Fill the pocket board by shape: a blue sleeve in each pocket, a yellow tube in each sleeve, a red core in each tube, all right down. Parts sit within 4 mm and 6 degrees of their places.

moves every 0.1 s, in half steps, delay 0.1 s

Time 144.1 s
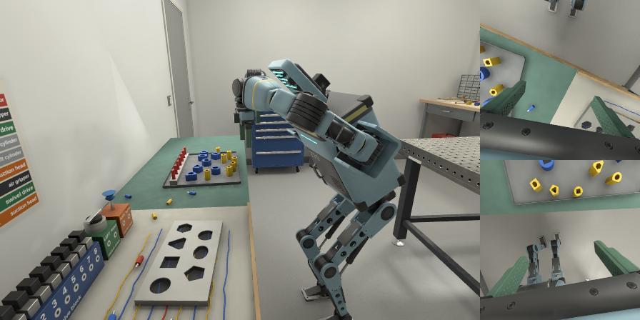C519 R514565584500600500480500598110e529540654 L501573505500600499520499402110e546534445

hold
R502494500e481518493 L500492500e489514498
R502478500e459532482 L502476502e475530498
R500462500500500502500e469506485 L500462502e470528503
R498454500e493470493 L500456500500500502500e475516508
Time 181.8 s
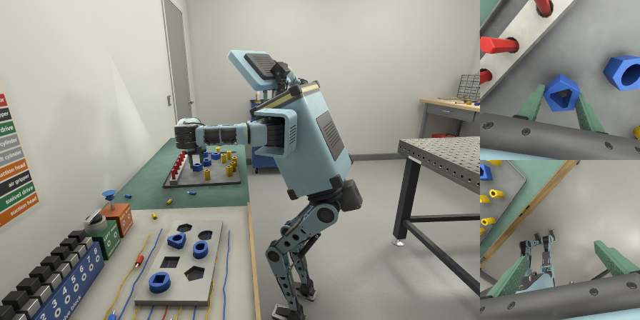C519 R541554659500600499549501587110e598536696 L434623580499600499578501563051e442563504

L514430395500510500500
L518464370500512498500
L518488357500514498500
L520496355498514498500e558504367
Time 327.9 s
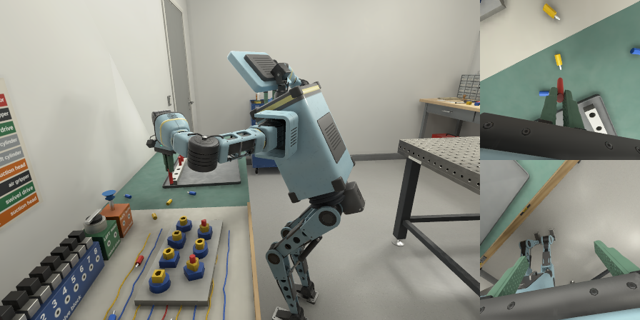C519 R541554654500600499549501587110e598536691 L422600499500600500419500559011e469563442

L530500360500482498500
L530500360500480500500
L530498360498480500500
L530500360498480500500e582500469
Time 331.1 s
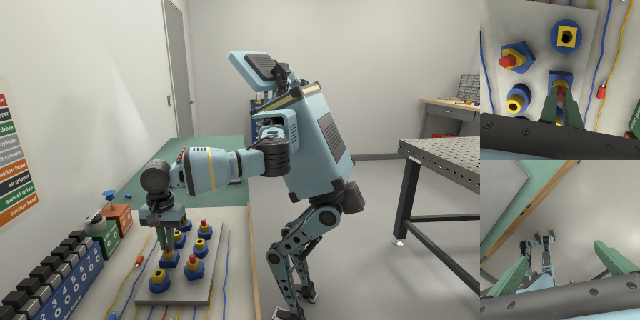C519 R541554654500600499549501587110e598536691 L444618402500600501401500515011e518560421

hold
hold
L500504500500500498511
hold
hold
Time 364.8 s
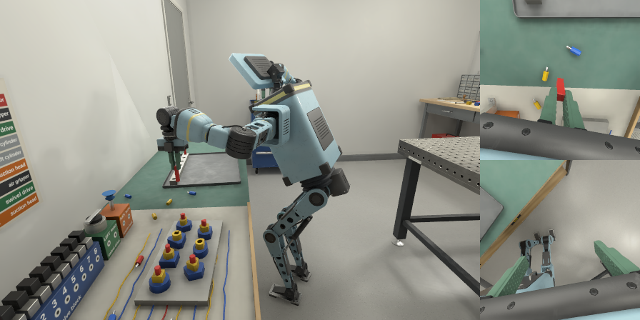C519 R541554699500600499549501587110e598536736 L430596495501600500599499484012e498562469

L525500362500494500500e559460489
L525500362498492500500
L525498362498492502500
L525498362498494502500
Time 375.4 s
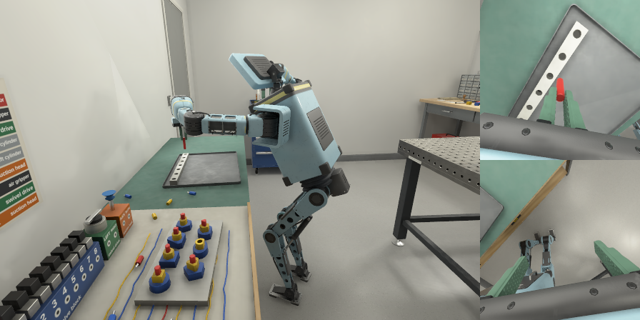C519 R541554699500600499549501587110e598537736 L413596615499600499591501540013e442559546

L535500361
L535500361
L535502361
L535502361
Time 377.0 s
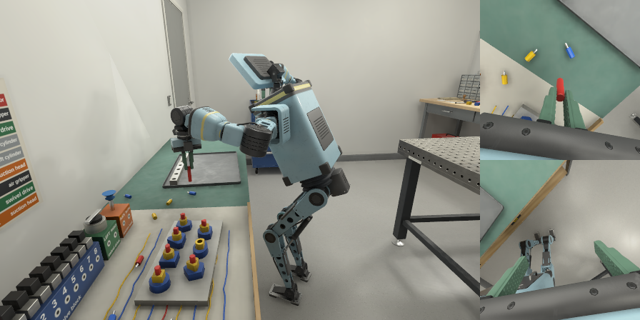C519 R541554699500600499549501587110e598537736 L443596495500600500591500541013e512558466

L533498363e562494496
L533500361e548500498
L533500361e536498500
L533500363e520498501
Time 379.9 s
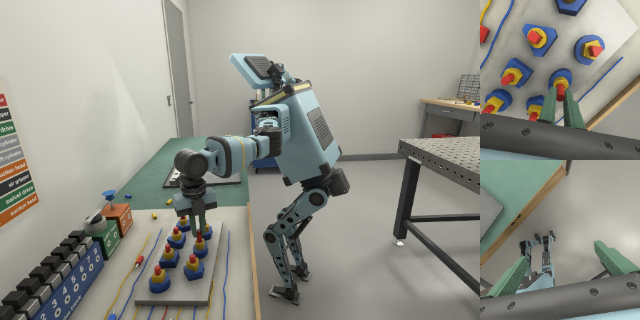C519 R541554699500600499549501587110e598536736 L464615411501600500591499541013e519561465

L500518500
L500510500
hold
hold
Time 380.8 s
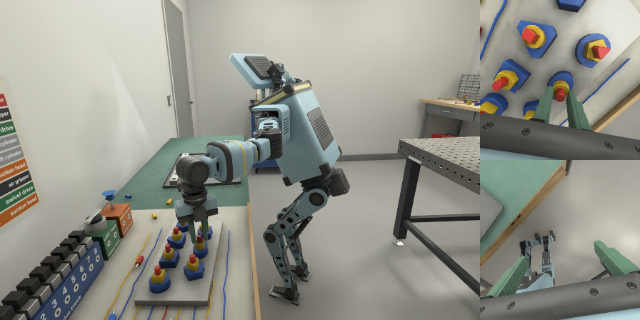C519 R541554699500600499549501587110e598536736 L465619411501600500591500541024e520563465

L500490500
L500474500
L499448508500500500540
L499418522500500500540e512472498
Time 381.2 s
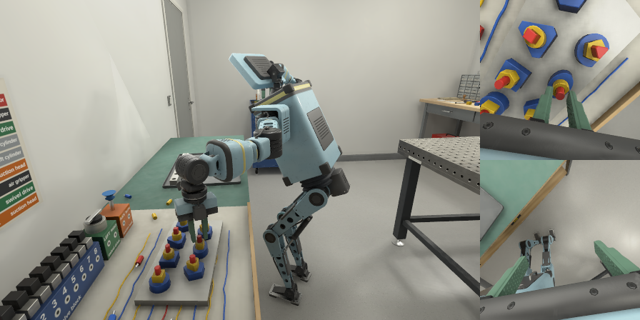C519 R541554699500600499549501587110e598536736 L465617411500600500591500541024e520562465

L499410543500500500539
L498426563
L498452565
L499480545
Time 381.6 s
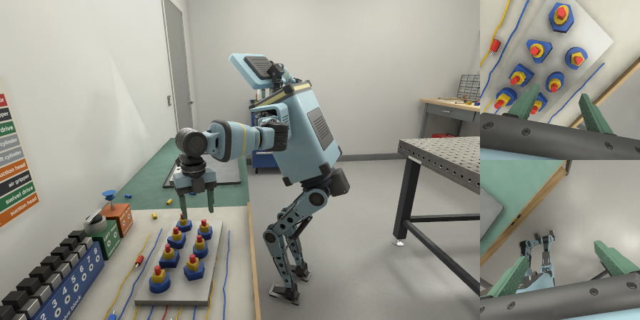C519 R541554699500600499549501587110e598536736 L464600420500600499591500541070e525555465

L499496522502500502500
L499502508
hold
hold
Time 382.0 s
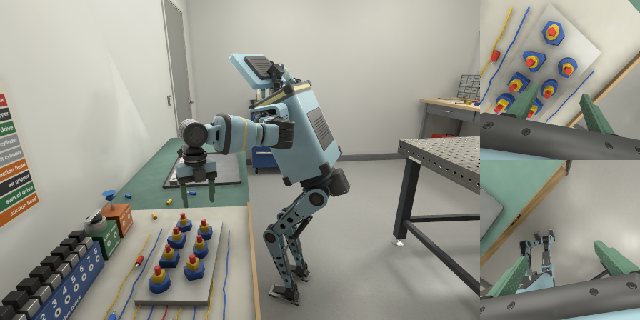C519 R541554699500600499549501587110e598536736 L464597426500600500591500541070e529554465

hold
hold
hold
hold
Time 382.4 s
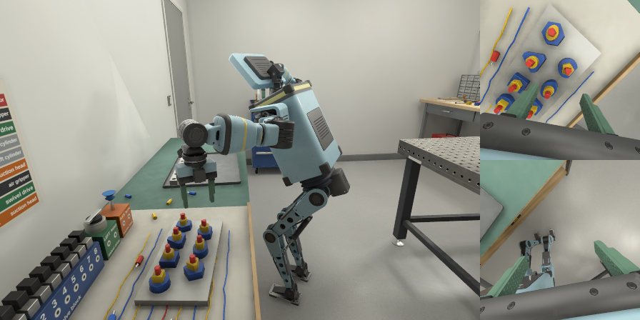C519 R541554699500600499549501587110e598536736 L464597426500600500591500541070e529554465

hold
hold
hold
hold
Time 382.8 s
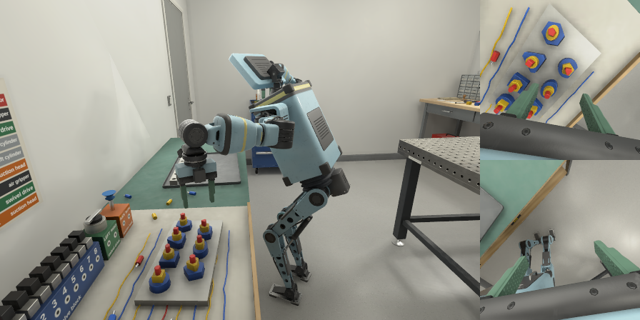C519 R541554699500600499549501587110e598536736 L464597426500600500591500541070e529554465

done
